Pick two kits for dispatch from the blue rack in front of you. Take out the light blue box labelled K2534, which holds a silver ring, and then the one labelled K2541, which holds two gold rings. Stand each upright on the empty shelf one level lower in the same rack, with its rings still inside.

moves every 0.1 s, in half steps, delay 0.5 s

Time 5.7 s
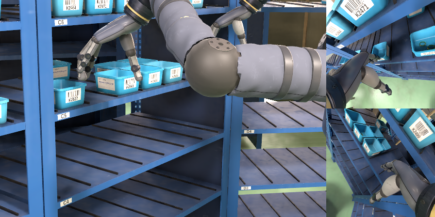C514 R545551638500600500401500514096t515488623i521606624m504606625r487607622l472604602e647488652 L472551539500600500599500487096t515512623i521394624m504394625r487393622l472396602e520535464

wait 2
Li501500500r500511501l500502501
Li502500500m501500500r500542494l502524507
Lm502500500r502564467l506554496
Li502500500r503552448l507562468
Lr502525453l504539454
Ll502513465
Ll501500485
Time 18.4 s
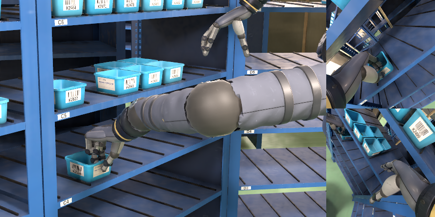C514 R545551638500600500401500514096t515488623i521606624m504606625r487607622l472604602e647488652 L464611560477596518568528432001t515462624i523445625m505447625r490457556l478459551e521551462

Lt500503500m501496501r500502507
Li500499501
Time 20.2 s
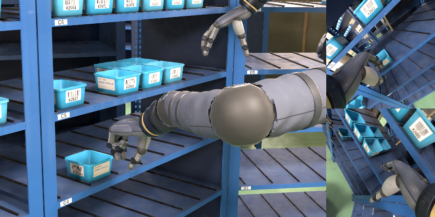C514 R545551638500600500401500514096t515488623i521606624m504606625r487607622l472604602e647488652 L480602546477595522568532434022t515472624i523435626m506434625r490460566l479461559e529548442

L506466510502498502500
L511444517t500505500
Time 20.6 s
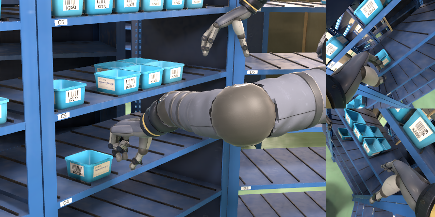C514 R545551638500600500401500514096t515488623i521606624m504606625r487607622l472604602e647488652 L480602546478595522568531434022t515472624i523435626m506434625r490460566l479461559e529548442

L518410531502496502500e489452522
L514408532502496502500e491446525
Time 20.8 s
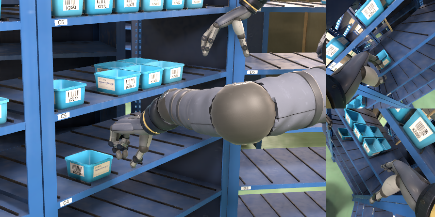C514 R545551638500600500401500514096t515488623i521606624m504606625r487607622l472604602e647488652 L481599546477595522568532434030t515476625i523431626m507430625r490460566l479461559e529547442

L513410536502496500500
L508410541500494500500
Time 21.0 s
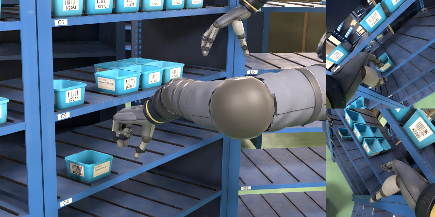C514 R545551638500600500401500514096t515488623i521606624m504606625r487607622l472604602e647489652 L482591549476595522569532435034t515478624i523429626m507428625r490460566l479461559e528543444

L504416548500494500500
L494434554500496500500
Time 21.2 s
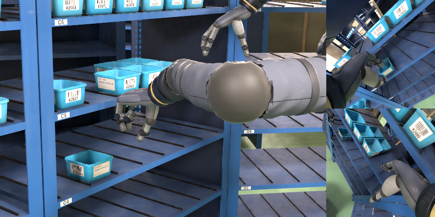C514 R545551638500600500401500514096t515488623i521606624m504606625r487607622l472604602e646488652 L484581552475594522570533437034t515478624i523429626m507428625r490460566l479461559e527537446

L486450556500496500500
L479468559500496500500e485472568
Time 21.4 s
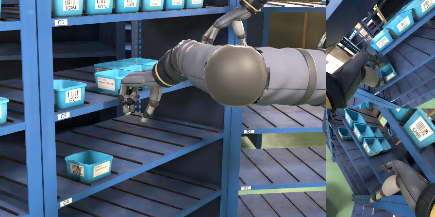C514 R545551638500600500401500514096t515488623i521606624m504606625r487607622l472604602e647489651 L485571556475594523571534438034t515478624i523429626m507428625r490460566l479461559e526532449

L475482558498496500500
L478494544498496500500
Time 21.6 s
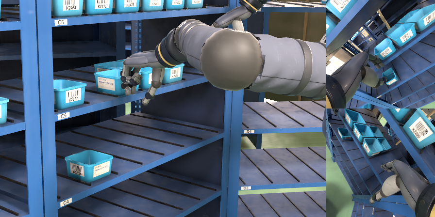C514 R545551638500600500401500514096t515488623i521606624m504606625r487607622l472604602e647489651 L486562561474594522572534440034t515478624i523429626m507428625r490460566l479461559e524527454

L485498530
L493500513
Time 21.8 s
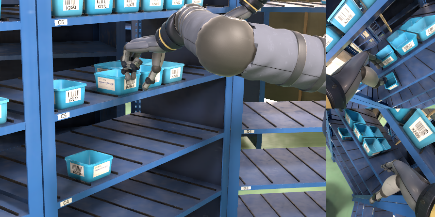C514 R545551638500600500401500514096t515488623i521606624m504606625r487607622l472604602e647489651 L485556567474594521573534441034t515478624i523429626m507428625r490460566l479461559e523524461

hold
hold
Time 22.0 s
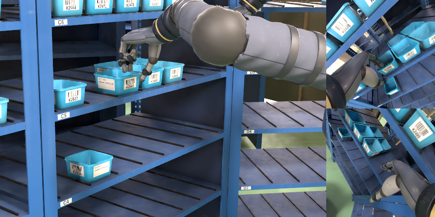C514 R545551638500600500401500514096t515488623i521606624m504606625r487607622l472604602e647488651 L482554573474594520574533441034t515478624i523429626m507428625r490460566l479461559e521521468

hold
L500516500t500496500i500505500m500505500
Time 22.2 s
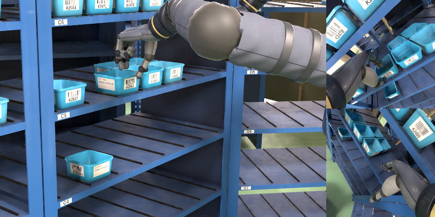C514 R545551638500600500401500514096t515488623i521606624m504606625r487607622l472604602e647488652 L480554577474595519575532442034t515478624i523429626m507428625r490460566l479461559e521521472

L498532502t500495500i500506500
L498536502i500506500m500505500
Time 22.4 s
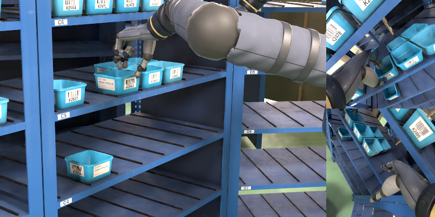C514 R545551638500600500401500514096t515488623i521606624m504606625r487607622l472604602e647488652 L480554577474595520575533442034t515478624i523429626m507428625r490460566l479461559e521521473

L500530500t500496500i500506500m500505500
L500518500t500496500i500506500m500505500
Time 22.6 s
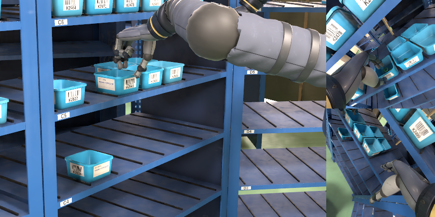C514 R545551638500600500401500514096t515488623i521606624m504606625r487607622l472604602e647488651 L480554577474594520575533442034t515478624i523429626m507428625r490460566l479461559e521521473

Li500506500m500505500
Lt500496500i500506500m500506500
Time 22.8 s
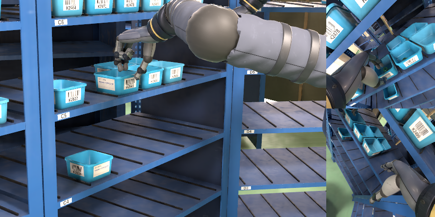C514 R545551638500600500401500514096t515488623i521606624m504606625r487607622l472604602e647489652 L480557577474595520575533442028t515475624i523433626m506432625r490460566l479461559e520523473

Lt500496500i500506500m500505500
Lt500496500i500506500m500506500
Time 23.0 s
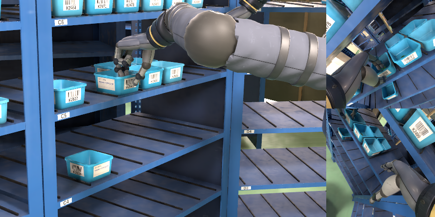C514 R545551638500600500401500514096t515488623i521606624m504606625r487607622l472604602e647489652 L480561578474594520575533442023t515473624i523436626m506434625r490460566l479461559e520525473

Lt500496500i500507499m500506499
Lt500496500m500506499
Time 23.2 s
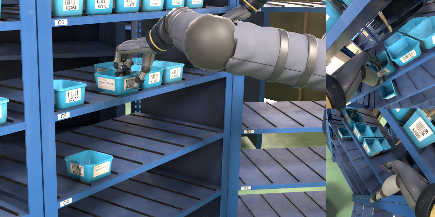C514 R545551638500600500401500514096t515488623i521606624m504606625r487607622l472604602e647488652 L480561578474594520575533442017t515470624i523440626m506438625r490460566l479461559e520525473

Lt500496500m500505500
Lt500499500i500501500m500499500
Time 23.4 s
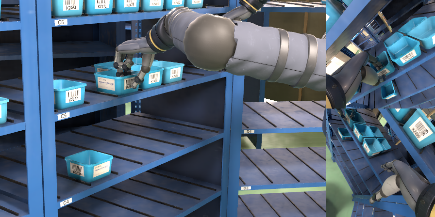C514 R545551638500600500401500514096t515488623i521606624m504606625r487607622l472604602e647489652 L480561578474594520575533442011t515468624i523443626m506441626r490460566l479461559e520525473

Lt501494498i499503499m500501499r500500499l500500499
L500498498t501488496i498506498m499504497r500500497l500500498
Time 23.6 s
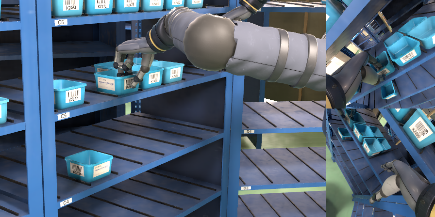C514 R545551638500600500401500514096t515488623i521606624m504606625r487607622l472604602e647489652 L479561578474594520575533442005t515466624i524447626m507445625r490460566l479461559e520525473

L503488497t501485495i498508497m499506497l501500497
L508478493m499506497r500500497
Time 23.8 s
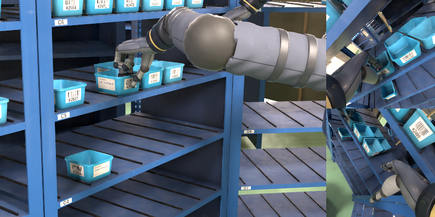C514 R545551638500600500401500514096t515488623i521606624m504606625r487607622l472604602e647488652 L479561578474594520575533442001t515465625i524449625m507448625r490460566l479461559e520525473

L521476480t502486495i498509497m500507497r500500497l501499497
L534480464502498500500e511486459
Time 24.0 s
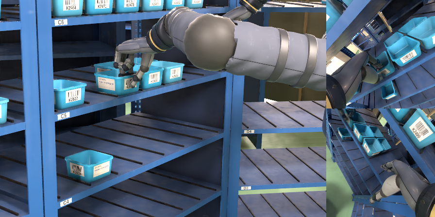C514 R545551638500600500401500514096t515488623i521606624m504606625r487607622l472604602e647488652 L480561578474594520575533442001t515464624i524449626m507447625r490460566l479461559e520525473

L552488450503496503500r500500497l500500498e515486448
L570498443r500500497l500500498e517494440
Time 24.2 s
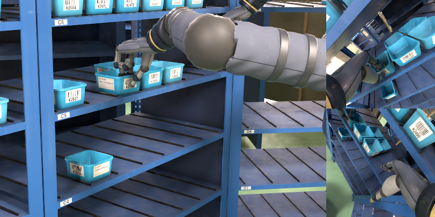C514 R545551638500600500401500514096t515488623i521606624m504606625r487607622l472604602e647489652 L480561577474594520575533442000t515463624i523449625m506448625r490460564l479461557e520525473

L574512453502498502500e515502452
L570526468502498502500r500499497l500499498e508506471
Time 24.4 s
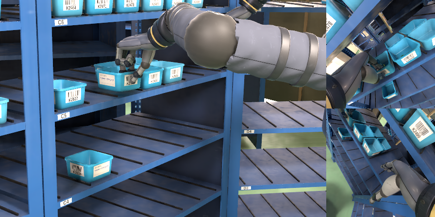C514 R545551638500600500401500514096t515488623i521606624m504606625r487607622l472604602e647489652 L482558576474594520575533442000t515462624i524450625m506448625r490460562l479461556e520524471

L560544486
L551560503
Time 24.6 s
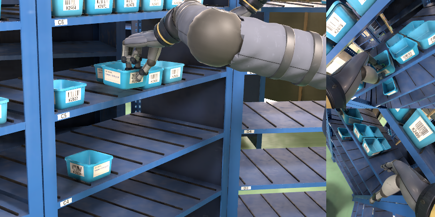C514 R545551638500600500401500514096t515488623i521606624m504606625r487607622l472604602e647488652 L487556570473594521575534444000t515463624i524450625m507448625r490460561l479460554e522522465

L537578520498500498500
L521586533497500497500i498507497r500499499l500499499e478548546
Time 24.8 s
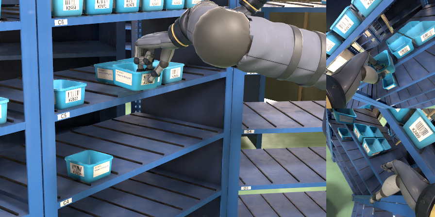C514 R545551638500600500401500514096t515488623i521606624m504606625r487607622l472604602e647488652 L495557565471593521575536445000t515463624i524451625m507448625r490460559l479460553e524522459

L506586546e479546559
L492582554e483546562
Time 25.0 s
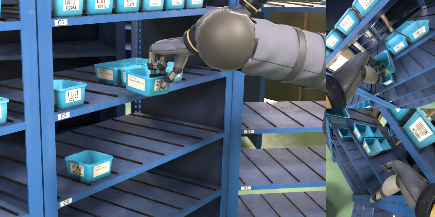C514 R545551638500600500401500514096t515488623i521606624m504606625r487607622l472604602e647488652 L502562563470593522575537445000t515463624i524451625m507448625r490459557l479460552e524524458

L481576561r499499499e486548564
Re500500500 L473570568e489548567
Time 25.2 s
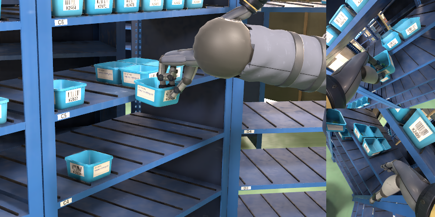C514 R545551638500600500401500514096t515488623i521606624m504606625r487607622l472604602e647488652 L506570564471593521575536445000t515463624i524451625m507449625r490459557l478459552e522529461

L466566570500500500500e494544566
L464562570498500500500e498540565
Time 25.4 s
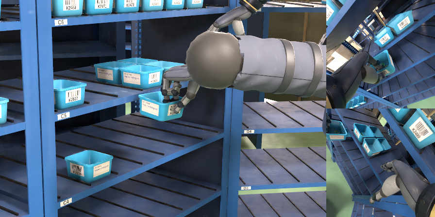C514 R545551638500600500401500514096t515488623i521606624m504606625r487607622l472604602e647488652 L507579569472594520576535445000t515463624i524451625m507448625r490458557l478459551e519534467

L463556568e502534566
L466546560500502500500
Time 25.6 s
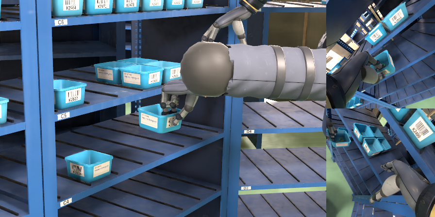C514 R545551638500600500401500514096t515488623i521606624m504606625r487607622l472604602e647488651 L505588576472594520576535445000t515463624i524451625m507448625r490458556l478459551e518539474

L474532544
L482516527
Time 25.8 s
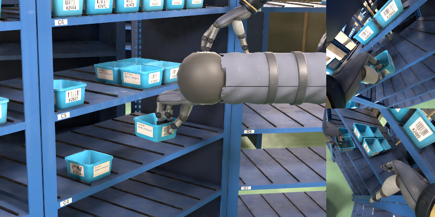C514 R545551638500600500401500514096t515488623i521606624m504606625r487607622l472604602e647488651 L501595584472594520576534444000t515463624i524451625m507448625r490458556l478458551e517544482

L492506510
hold
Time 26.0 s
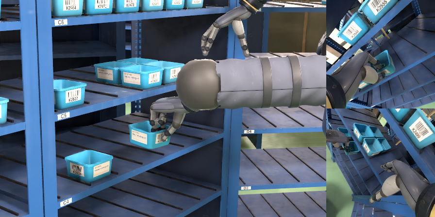C514 R545551638500600500401500514096t515488623i521606624m504606625r487607622l472604602e647488651 L497602591472594519576533444000t515463624i524451625m507448625r489458556l478458551e517547489

L500498500
hold
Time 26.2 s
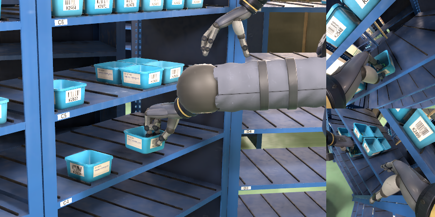C514 R545551638500600500401500514096t515488623i521606624m504606625r487607622l472604602e647488651 L495606596473594519576533443000t515463624i524451625m507448625r489458556l478458551e518550494

L500500500500498500500
L498504500500494498500
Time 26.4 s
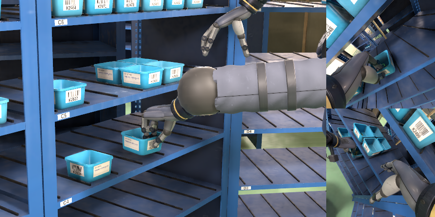C514 R545551638500600500401500514096t515488623i521606624m504606625r487607622l472604602e647488651 L494607598473594519575533443000t515463624i524451625m507448625r489458556l478458551e518551496

L496506501501492496500
L496510501499490494500
L496512501499490494500
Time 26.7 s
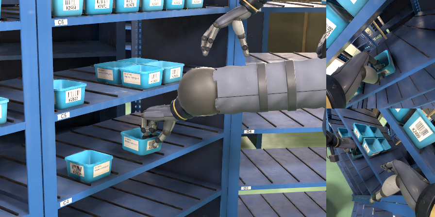C514 R545551638500600500401500514096t515488623i521606624m504606625r487607622l472604602e647488651 L494607598473594519575533443000t515463624i524451625m507448625r489458556l478458551e518551496

L496514501t503485495r500499500
L498514502500496498500
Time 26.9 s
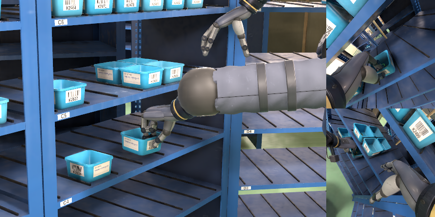C514 R545551638500600500401500514096t515488623i521606624m504606625r487607622l472604602e647488651 L493607598473594518577533445000t515463624i524451625m507448625r489458556l478458551e518552496

L498510500
hold
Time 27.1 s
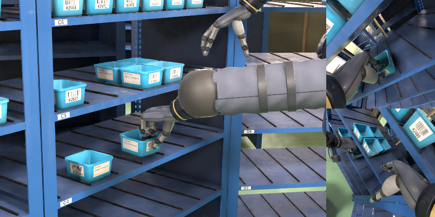C514 R545551638500600500401500514096t515488623i521606624m504606625r487607622l472604602e647488651 L493608598474595517579531448000t515463624i524451625m507448625r489458556l478458551e519552497

hold
Lt501493498i499504499m499503499
